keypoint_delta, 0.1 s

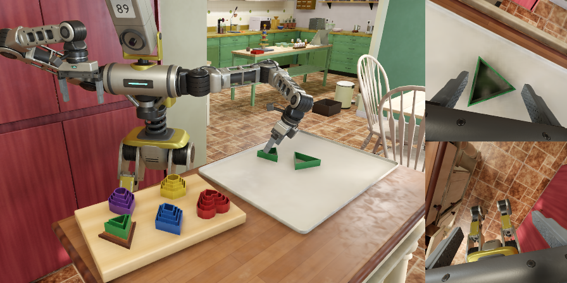R -419 294 1022, 0 100 0, -99 0 16, 110. L 232 498 1116, -36 90 26, 59 0 81, 86. Base. Camera 546, 0 40 92, 100 -1 0

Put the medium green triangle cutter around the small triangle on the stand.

R500500500 L500517500500500500500500500 B500500500
